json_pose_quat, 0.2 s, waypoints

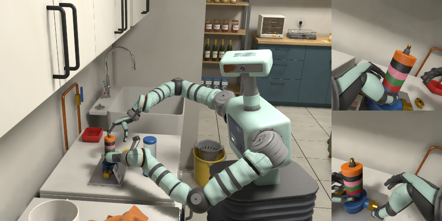R 601 -209 125, 20 49 -85, 92 -39 0, 60, tips 13 3 105, 20 76 106, 5 75 105. L 636 -119 89, 13 -90 -41, -99 -15 0, 24, tips 12 -13 105, 13 -63 106, 5 -37 53. Base. Camera 642 1286 832, -16 -92 -36, -99 16 2
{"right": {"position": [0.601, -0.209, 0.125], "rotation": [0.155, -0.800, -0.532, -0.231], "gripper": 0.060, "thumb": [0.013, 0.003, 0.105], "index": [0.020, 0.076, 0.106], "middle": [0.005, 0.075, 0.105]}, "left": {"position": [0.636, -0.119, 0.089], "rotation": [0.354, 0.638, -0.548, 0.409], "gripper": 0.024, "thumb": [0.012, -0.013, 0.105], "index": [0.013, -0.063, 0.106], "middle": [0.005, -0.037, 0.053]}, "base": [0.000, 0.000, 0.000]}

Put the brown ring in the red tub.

{"right": {"rotation": [0.155, -0.800, -0.532, -0.230], "thumb": [0.013, 0.002, 0.105], "middle": [0.005, 0.076, 0.105]}, "left": {"position": [0.636, -0.119, 0.101], "rotation": [0.354, 0.637, -0.548, 0.410], "gripper": 0.010, "thumb": [0.014, -0.031, 0.101], "index": [0.015, -0.044, 0.101]}}
